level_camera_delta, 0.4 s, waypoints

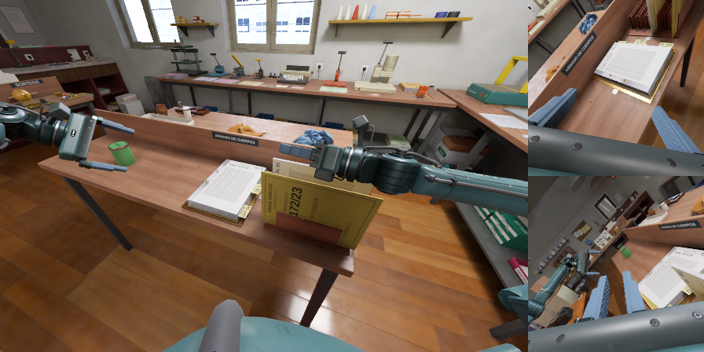R 55 210 367, -84 7 53, 48 53 70, 21. L -402 263 460, 69 58 44, 5 56 -83, 110. Base. Head -10 38. Camera 506, 0 62 79, 100 0 0

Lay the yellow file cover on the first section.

R639514443513482495500 L500500500500500500500 B500500500
